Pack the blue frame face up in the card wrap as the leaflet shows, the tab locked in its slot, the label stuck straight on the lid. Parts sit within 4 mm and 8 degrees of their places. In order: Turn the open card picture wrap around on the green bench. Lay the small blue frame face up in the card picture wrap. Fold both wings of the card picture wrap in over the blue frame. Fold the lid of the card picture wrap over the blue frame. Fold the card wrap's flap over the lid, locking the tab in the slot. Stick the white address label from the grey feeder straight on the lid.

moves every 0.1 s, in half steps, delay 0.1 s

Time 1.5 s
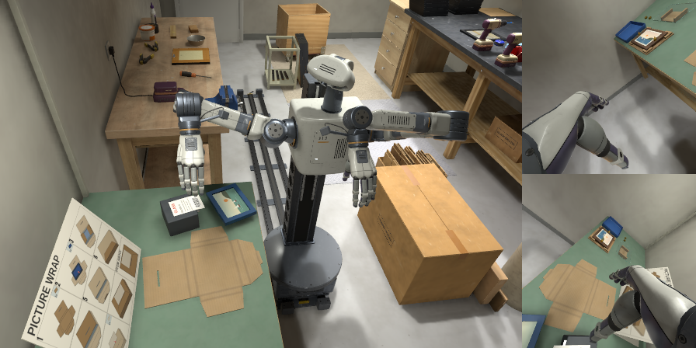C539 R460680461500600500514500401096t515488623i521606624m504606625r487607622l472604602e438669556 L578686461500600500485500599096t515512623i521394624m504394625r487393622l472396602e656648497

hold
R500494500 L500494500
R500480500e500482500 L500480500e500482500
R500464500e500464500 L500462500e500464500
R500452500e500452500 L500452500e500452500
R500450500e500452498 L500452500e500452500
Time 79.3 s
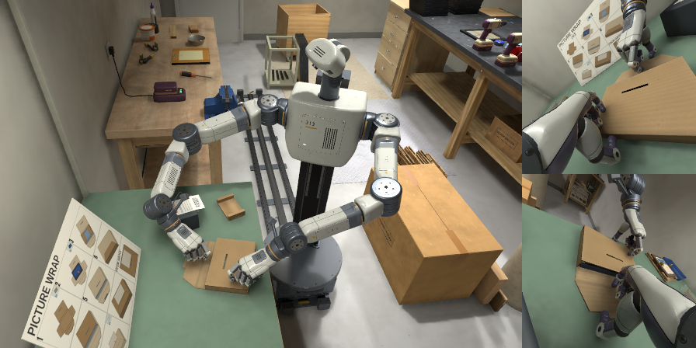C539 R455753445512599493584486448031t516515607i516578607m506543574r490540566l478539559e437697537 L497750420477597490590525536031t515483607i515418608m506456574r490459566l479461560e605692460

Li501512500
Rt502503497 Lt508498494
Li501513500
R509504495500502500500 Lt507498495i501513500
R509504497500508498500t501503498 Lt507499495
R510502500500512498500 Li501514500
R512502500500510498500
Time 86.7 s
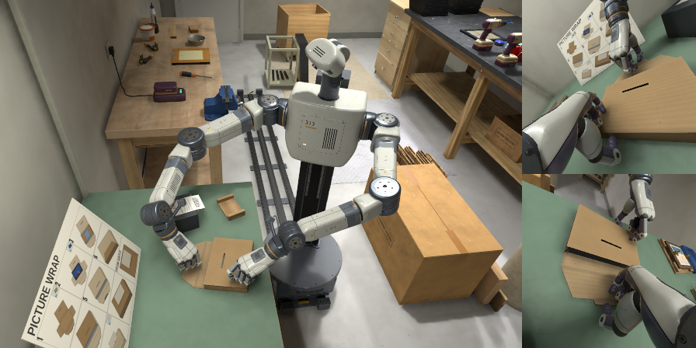C539 R447754438491599504586510451010t517528608i518562606m506544574r490540566l479539560e445692523 L496749421477597490589525538031t516484607i516421608m506456574r490459566l479461560e604692460

Ri498506505
Rt502506494
R505516497t502506495
Ri498506504
hold
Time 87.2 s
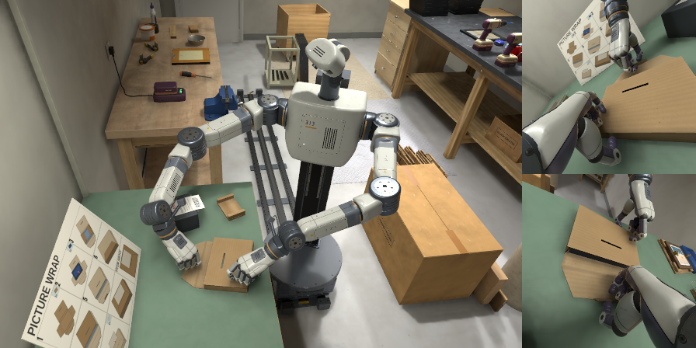C539 R447753439491599505586510451007t518532605i518563608m506544574r490540566l479539560e445692523 L496749422477597490589525538031t516484607i516421608m506456574r490459566l479461560e604692460

Ri498507504 Li498496503
Rt501502498
Rt500501499 Li499496503
Rt500501500
R507516497t500500501i498508504
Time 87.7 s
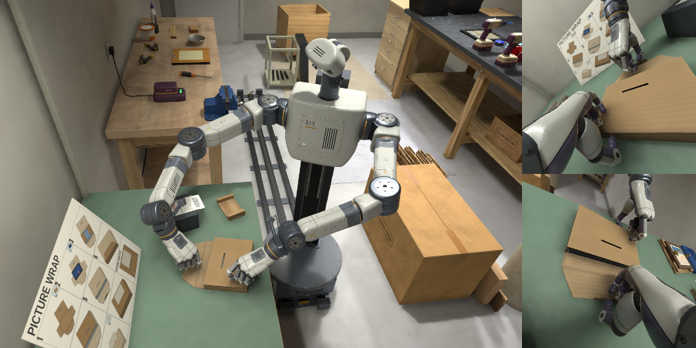C539 R447753439490599505586511451005t519533604i518562608m506544574r490540566l479539560e445692523 L496749422477597490589525538031t516484607i516421608m506456574r490459566l479461560e604692460

R511516496502498500500 Li499497503
R515514496500498498500t500499500
R517512495501500496500t500499500i498508504
R519510495501500496500t500499500
R519510495499500496500
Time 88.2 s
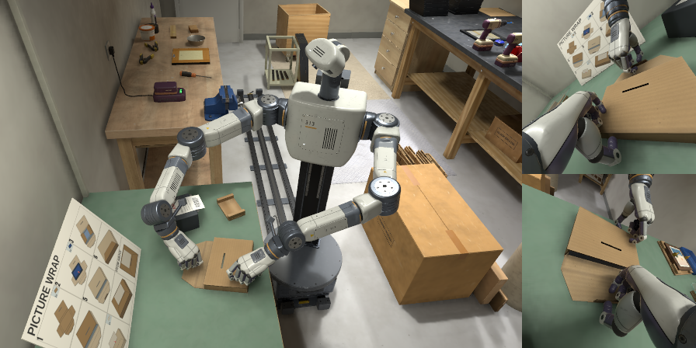C539 R449753439492600504587509451008t517531606i517565609m506544574r490540566l479539560e444692523 L496749421477597490589525538031t516484607i516421608m506456574r490459566l479461560e604692460

R515510494497500493500i499505502
R507512495495500491500i499503501
R498514498494500487500
R494518499491500480500t501500501i500501500 Li499497503
R492518499491500482500
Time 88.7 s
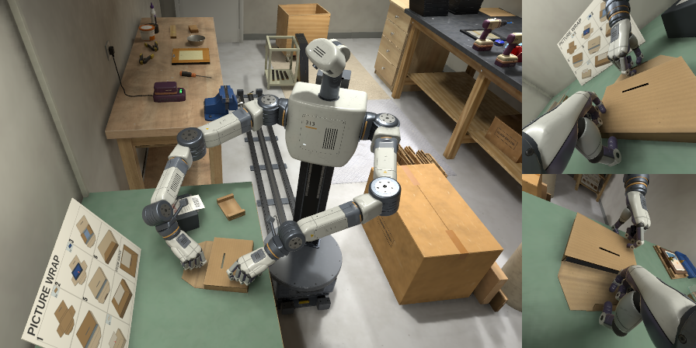C539 R452753438499600500587501451010t517531605i517567610m506544574r490540566l479539560e443694525 L496749421477597491589525538031t516484607i516421607m506456574r490459566l479461560e604692460

R494516499494500489500i501496498
Rt500501501i501493497m500500498r500500498l500500498
Rt500504499i502490495m500500497r500500497 Li499498503
Rt500504499i501492496m500500497l501500497
Rt499496502i499503501m500500502r500500502l500500501
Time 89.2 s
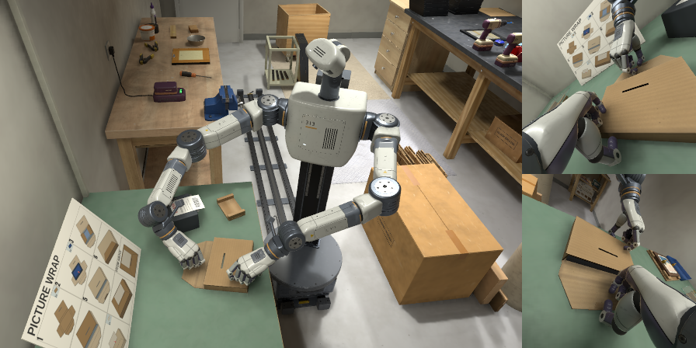C539 R452754438507600495587491451004t518534604i518561606m506544572r490540564l478539558e443697526 L496749421477597491589525538031t516484607i516421607m506456574r490459566l479461560e604692460

Rt499493504i499505503m500500502r500500502
Rt499492505m500500502r500500502l500500502
Rt499492505m500500501
R494510497502500500500t498486504i499507500
R494504499505500507500t496477504i498515500
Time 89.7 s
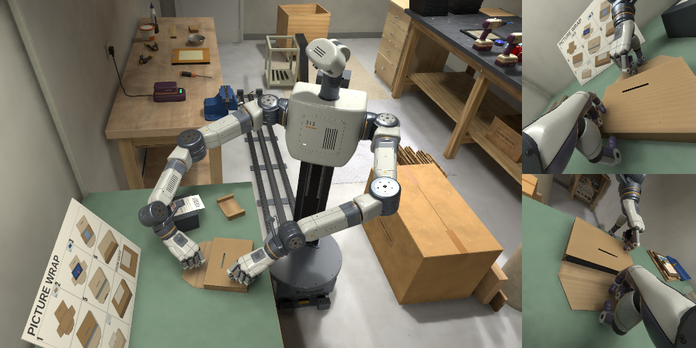C539 R452754438508600495587491451006t518532605i518563608m506543574r490540566l478539559e443697526 L496749421477597491589525538031t516484607i516421608m506456574r490459566l479461560e604692460

R494498499510500514500t496476503
R496488501510500514500t497481500
R497478504507500509500t501498498
R493478519498504498500t502507499
R487482530490508484500e468496558
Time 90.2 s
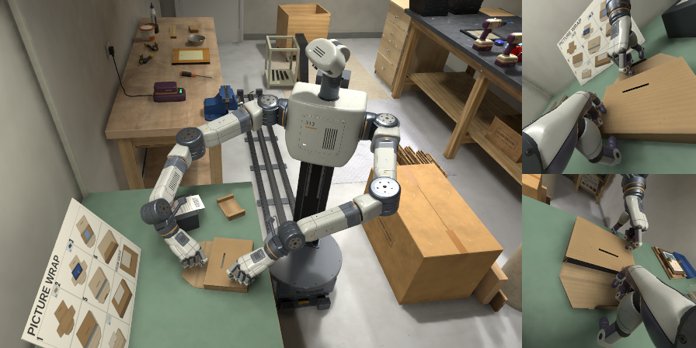C539 R451751439499600501587501451039t514507609i516578608m506543574r490540566l479539559e443693526 L495749421477597491589525538031t516484607i516422607m506456574r490459566l479461560e604692460

R482500538486510475500t501505499e467510566
R484514534486508475500
R493522519491506482500
R504518503495504491500
R509514493499504496500
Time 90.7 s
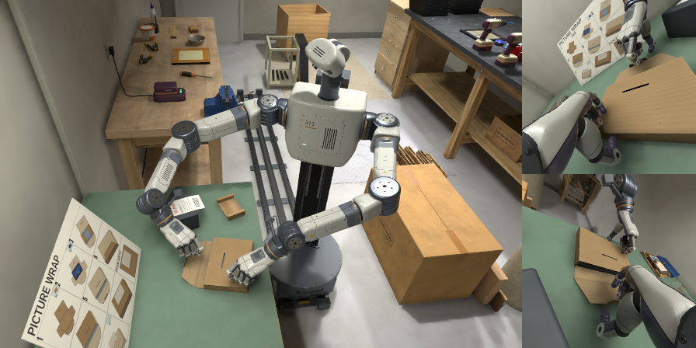C539 R449750447514599491582483446031t516515607i516578608m506543574r490540566l479539559e436695539 L495749421477597491589525538031t516484607i516422607m506456574r490459566l479461560e604692460

R510512491
hold
R501506496
hold
hold
hold
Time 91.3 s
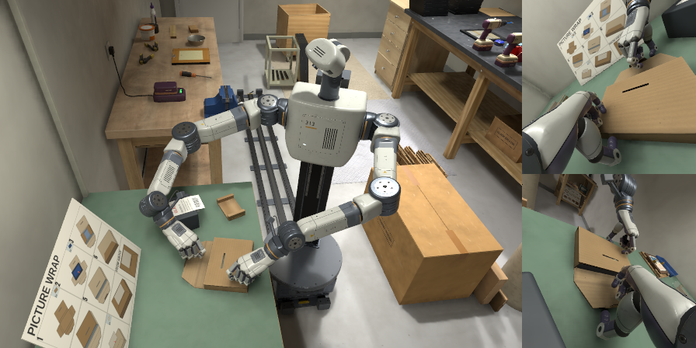C539 R452752446516598490581481445031t516516607i516578608m506543574r490540566l479539559e436697539 L495749421477597491589525538031t516484607i516422607m506456574r490459566l479461560e604692460

R505506497
R511508496
R513496496
R509480497
R509470497498500498500 Li499497503
R513470496499500496500
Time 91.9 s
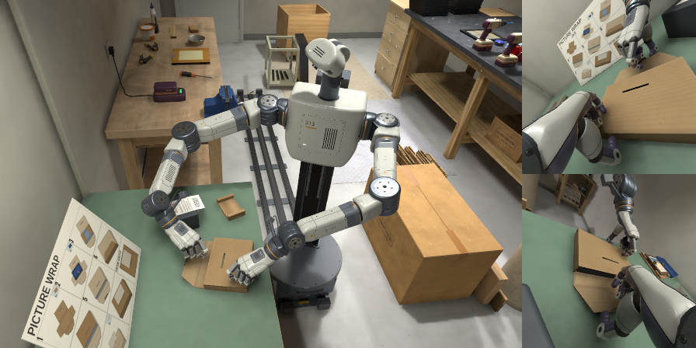C539 R454750446515598489581481444031t515515607i516578608m506543574r490540566l479539559e436696540 L495749421477597491589525538030t516484607i516422607m506456574r490459566l479461560e604691460

R515470494497500495500
R521470495497500495500
R535470496495500493500
R548470494495500491500t502501499e495488505 Li499496503
R558472491496504489500t503502499
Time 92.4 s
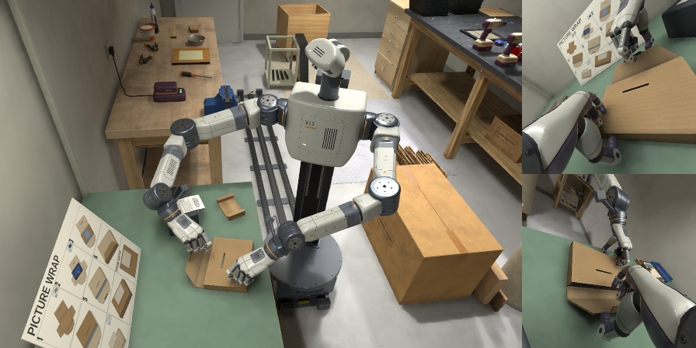C539 R458742445519597486580477445032t514514608i516578608m506543574r490540566l479539559e435694542 L495749421477597491589525538030t516484607i516422607m506456574r490459566l479461560e604692460

R562476490497508491500
R560486490500518498500
R558494489504526503500
R546502489505526505500t502501499
R530508491507524507500
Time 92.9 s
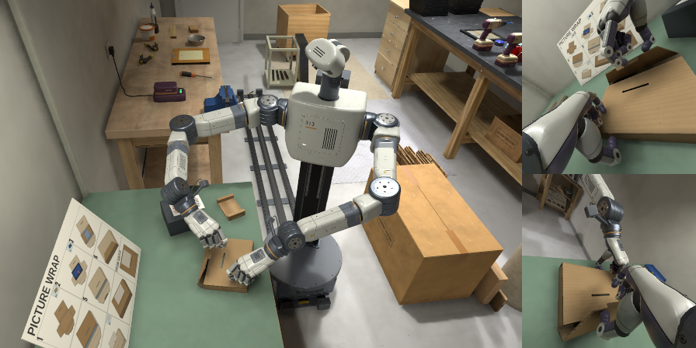C539 R473736443520597483573474437030t516516607i516578608m506543574r490540566l479539559e434691544 L495750421477597491589525538031t516484607i516421607m506456574r490459566l479461560e604692460

R518514491509524508500
R511518492509522508500
R507518493509522508500
R505520493511524508500t500499500e502474490
R505520493513526508500t500498500e505476485
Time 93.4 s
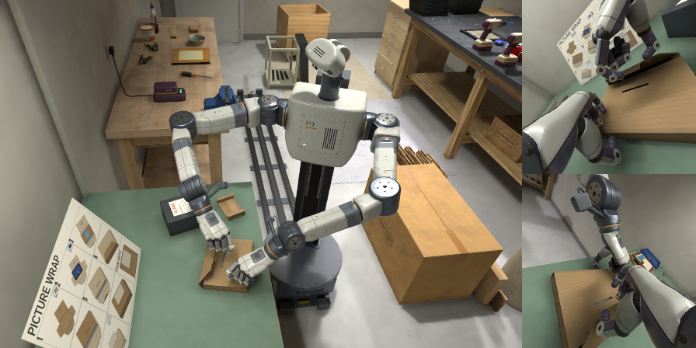C539 R478738442510599487560484422029t517517606i516578608m506543574r490540566l479539559e434687543 L495750421477597491589525538031t516484607i516421607m506456574r490459566l479461560e604692460

R503520492513524508500e507484479
R501522494515524507500t500498500e507486479
R499520496515526507500
R499516496515528507500t499500500
R499512496513526506500 Li499497504
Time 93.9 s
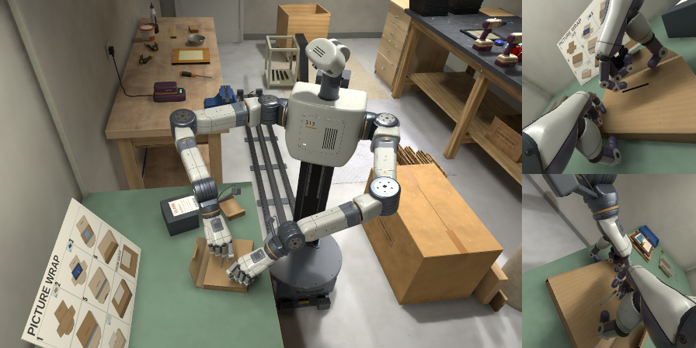C539 R479743442501600498542498409031t517515607i516578608m506543574r490540566l479539559e435682538 L495750421477597491589525538031t516484607i516421607m506456574r490459566l479461560e604692460

R494512497512520504500
R488510496508512503500
R484510497504506501500
R486506498
R488504498 Li499497503
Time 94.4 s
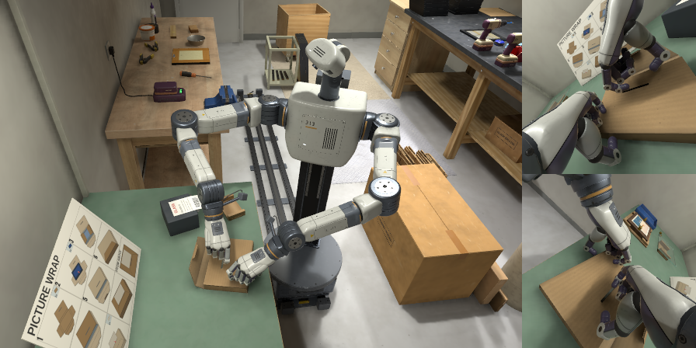C539 R478745442498600506527507404030t516516607i516578608m506543574r490540566l479539559e437681535 L495749421477597491589525538031t516484607i516421608m506456574r490459566l479461560e604692460

hold
hold
hold
R490488496494494499500
R482474497487486496500
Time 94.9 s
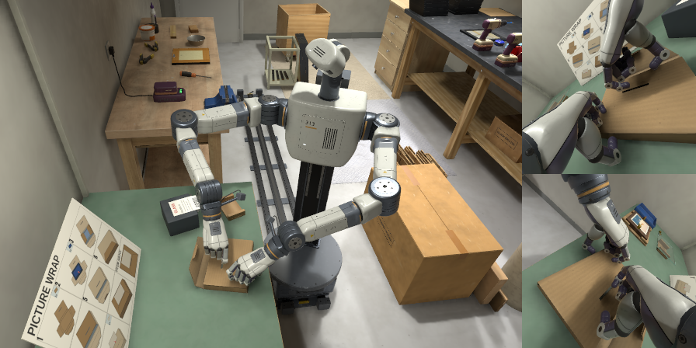C539 R476745442499600506528506404030t516516607i516578608m506543574r490540566l479539559e436681536 L495749421477597491589525538031t516484607i516421608m506456574r490459566l479461560e604692460

R476470498485482493500
R474476500485480493500
R470486499485476493500
R467494503487472494500
R463498504489472492500
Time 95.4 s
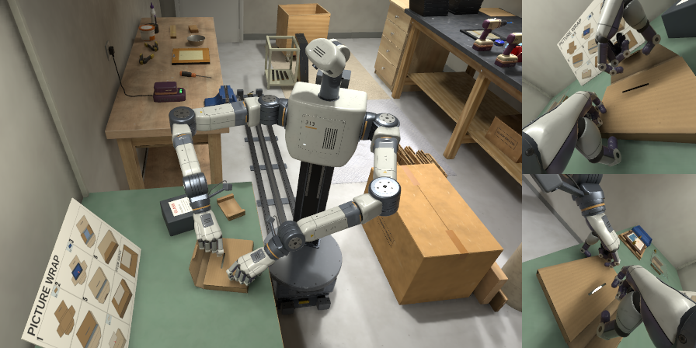C539 R471738442503600493545492411030t516516607i516578608m506543574r490540566l479539559e433683543 L495749421477597491589525538031t516484607i516421608m506456574r490459566l479461560e604692460

R461498504489472492500
R461500504489470492500
R461500504491470492500
R463500504491470490500
R465500504491470490500
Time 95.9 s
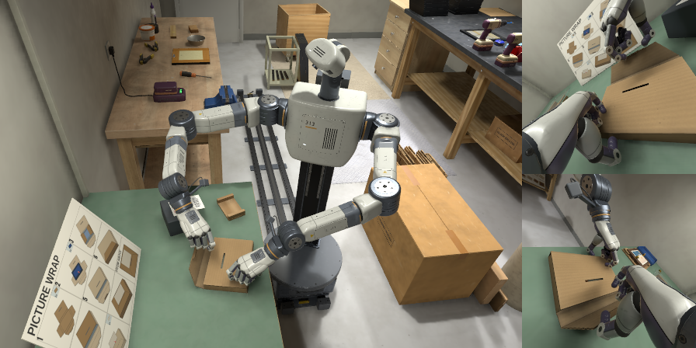C539 R462737444513598486565481426030t516516607i516578608m506543574r490540566l479539559e432688547 L495749421477597491589525538031t516484607i516421608m506456574r490459566l479461560e604692460

R471504503491474490500e504510488
R477510502493478493500 Li499498502
R482518501493480493500
R484526501495482493500
R494534499497488493500
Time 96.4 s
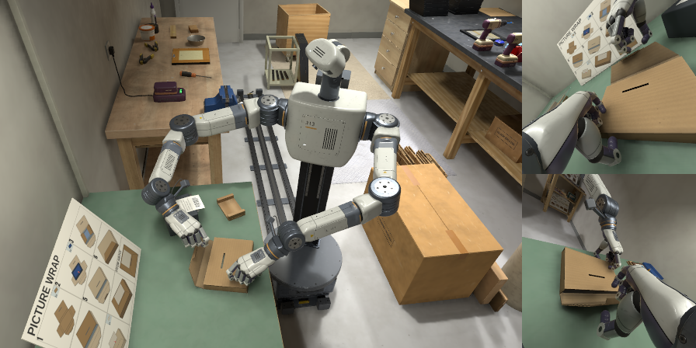C539 R456738445524596482577471443030t516516607i516578608m506543574r490540566l479539559e434692544 L495750421477597491589525538031t516484607i516421607m506456574r490459566l479461560e604692460

R507532497497496495500
R517522497498500498500
R521506497
R527488494 Li499498503
R534474493
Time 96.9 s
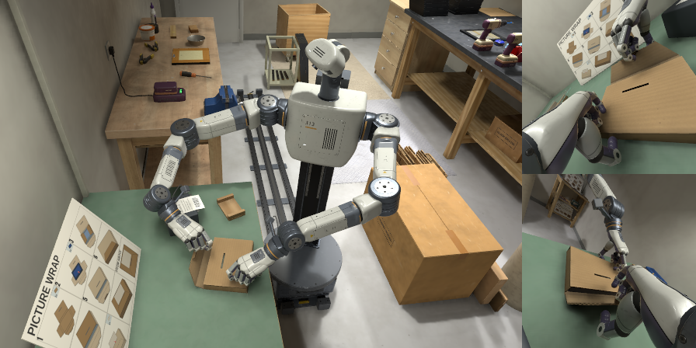C539 R460742445527595481578467446030t516516607i516578608m506543574r490540566l479539559e434695543 L495750421477597491589525538031t516484607i516421607m506456574r490459566l479461560e604692460

R544472493502504500500
R550476492504508503500 Li499498504
R554488491507516507500e495474503
R551496488509524510500t501500500
R540502490509526510500
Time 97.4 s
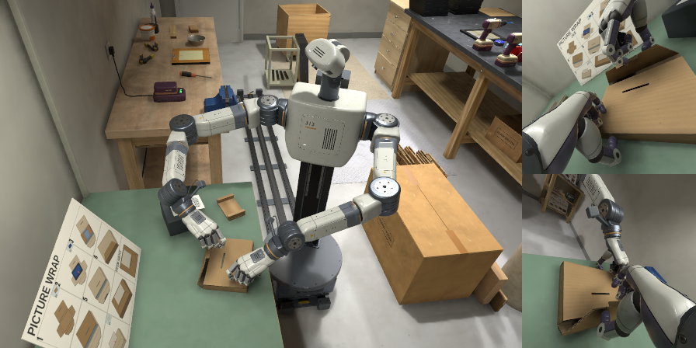C539 R472737444522596483574472439031t515515607i516578608m506543574r490540566l479539559e434691544 L495749421477597491589525538031t516484607i516422607m506456574r490459566l479461560e604692460

R528506492507524507500
R515512492507524507500
R510516491509522508500
Rt502500500
R501508496
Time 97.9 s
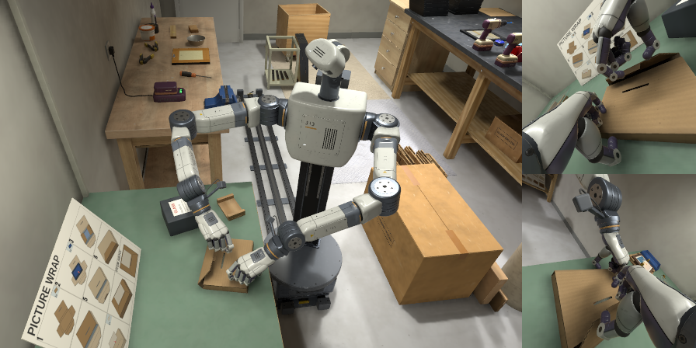C539 R477738442511598486562482424031t515516607i516578608m506543574r490540566l479539559e433686544 L495749421477597491589525538031t516484607i516421608m506456574r490459566l479461560e604692460

hold
hold
hold
R480504497502512500500
R464500496504522501500
R456500497504528503500t501499500
